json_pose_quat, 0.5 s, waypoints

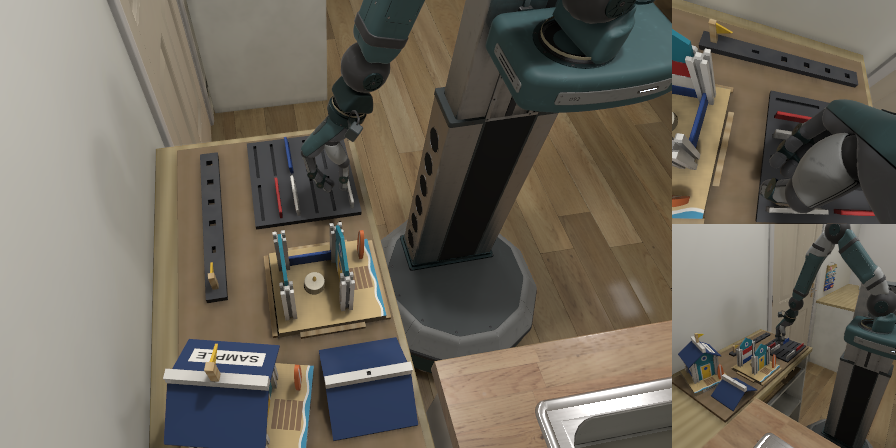R 136 -428 990, 36 23 -91, -42 -83 -37, 14, tips 15 32 125, 21 61 125, 4 61 126. Base. Camera 716 -543 1741, -54 11 -83, 19 98 1
{"arm": {"position": [0.136, -0.428, 0.990], "rotation": [0.159, -0.945, 0.247, -0.147], "gripper": 0.014, "thumb": [0.015, 0.032, 0.125], "index": [0.021, 0.061, 0.125], "middle": [0.004, 0.061, 0.126]}, "base": [0.000, 0.000, 0.000]}

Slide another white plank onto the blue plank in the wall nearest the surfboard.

{"arm": {"position": [0.081, -0.388, 0.927], "rotation": [0.045, -0.999, 0.011, -0.012], "middle": [0.004, 0.062, 0.125]}}
